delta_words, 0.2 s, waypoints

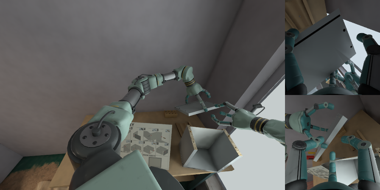R 412 384 366, -23 45 86, 21 89 -41, 50, tips 0 -33 147, 29 17 147, -28 16 147. L 386 417 481, 55 79 -27, 80 -41 44, 142, tips 0 73 147, 80 -43 140, -80 -46 139. Base. Head 57 36. Camera 1548, 0 59 81, 100 0 0

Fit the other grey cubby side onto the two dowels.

R right 1 close 1t500500501i501500500m500501500 L left 1 tipaway 0 close 2i430503502m565514506 B500500500 E495500
